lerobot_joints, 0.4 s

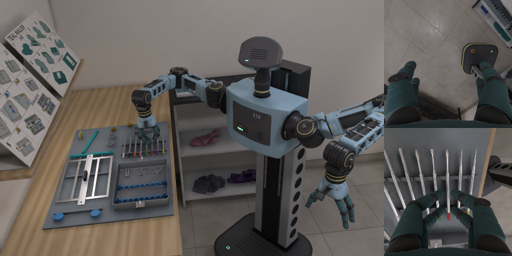R joints 86 99 -79 121 97 -97 -119, 337 -411 54, -5 4 -100, -79 61 6, 10, tips 19 -13 131, 19 13 131, -19 13 131, -19 -13 131. L joints 50 134 -47 132 118 -81 96, 251 440 111, 0 0 -100, 0 -100 0, 112, tips 19 66 131, 19 -66 131, -19 -66 131, -19 66 131. Torso joints 600. Base. Camera 1131 836 980, -55 -66 -51, -74 67 -6
{"right_j1.pos": 85.9, "right_j2.pos": 98.5, "right_j3.pos": -79.3, "right_j4.pos": 121.2, "right_j5.pos": 97.1, "right_j6.pos": -97.0, "right_j7.pos": -118.7, "right_grip.pos": 9, "right_thumb_x.pos": 18.6, "right_thumb_y.pos": -13.0, "right_thumb_z.pos": 130.9, "right_index_x.pos": 18.6, "right_index_y.pos": 12.8, "right_index_z.pos": 131.0, "right_middle_x.pos": -18.6, "right_middle_y.pos": 12.7, "right_middle_z.pos": 130.9, "right_ring_x.pos": -18.6, "right_ring_y.pos": -12.8, "right_ring_z.pos": 131.1, "left_j1.pos": 50.3, "left_j2.pos": 134.0, "left_j3.pos": -46.7, "left_j4.pos": 131.9, "left_j5.pos": 117.7, "left_j6.pos": -81.2, "left_j7.pos": 96.1, "left_grip.pos": 100, "left_thumb_x.pos": 18.6, "left_thumb_y.pos": 66.1, "left_thumb_z.pos": 131.0, "left_index_x.pos": 18.6, "left_index_y.pos": -66.1, "left_index_z.pos": 131.0, "left_middle_x.pos": -18.6, "left_middle_y.pos": -66.1, "left_middle_z.pos": 131.0, "left_ring_x.pos": -18.6, "left_ring_y.pos": 66.1, "left_ring_z.pos": 131.0, "t1.pos": 599.8, "forward.pos": 0.0, "left.pos": 0.0, "turn_left.pos": 0.0}

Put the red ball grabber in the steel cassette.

{"right_j1.pos": 85.7, "right_j2.pos": 98.9, "right_j3.pos": -79.5, "right_j4.pos": 121.6, "right_j5.pos": 96.8, "right_j6.pos": -96.6, "right_j7.pos": -119.5, "right_grip.pos": 9, "right_thumb_x.pos": 18.6, "right_thumb_y.pos": -12.6, "right_thumb_z.pos": 130.9, "right_index_x.pos": 18.6, "right_index_y.pos": 13.2, "right_index_z.pos": 131.1, "right_middle_x.pos": -18.6, "right_middle_y.pos": 13.1, "right_middle_z.pos": 131.0, "right_ring_x.pos": -18.6, "right_ring_y.pos": -13.0, "right_ring_z.pos": 131.4, "left_j1.pos": 50.3, "left_j2.pos": 134.0, "left_j3.pos": -46.7, "left_j4.pos": 131.9, "left_j5.pos": 117.7, "left_j6.pos": -81.2, "left_j7.pos": 96.2, "left_grip.pos": 100, "left_thumb_x.pos": 18.6, "left_thumb_y.pos": 66.1, "left_thumb_z.pos": 131.0, "left_index_x.pos": 18.6, "left_index_y.pos": -66.1, "left_index_z.pos": 131.0, "left_middle_x.pos": -18.6, "left_middle_y.pos": -66.1, "left_middle_z.pos": 131.0, "left_ring_x.pos": -18.6, "left_ring_y.pos": 66.1, "left_ring_z.pos": 131.0, "t1.pos": 599.8, "forward.pos": 0.0, "left.pos": -0.3, "turn_left.pos": 0.0}
